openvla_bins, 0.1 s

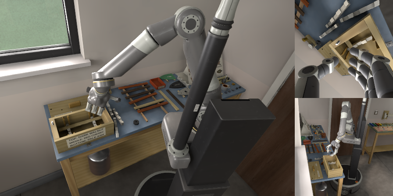R -271 40 1008, -32 43 85, -24 83 -51, 26, tips 0 -26 176, 30 24 178, 0 24 178, -30 24 178. Base. Camera 866, 11 -77 -63

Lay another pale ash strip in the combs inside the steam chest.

135 128 132 121 136 140 44 128 128 128 128 128 128 128 128 128 128 128 128 128 128 128
